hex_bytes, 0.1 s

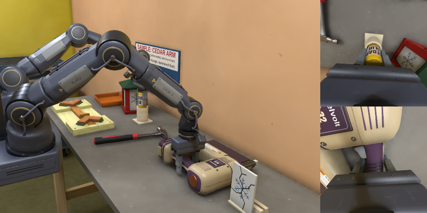R 102 528 929, 0 100 0, -89 0 -46, 54. L -86 438 1444, -1 100 0, -52 0 85, 40. Base. Camera 1411, 0 31 95, 100 -1 0

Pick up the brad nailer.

7FF7F67DF7B38008019A18068017FF7FC8077FF73D800800800
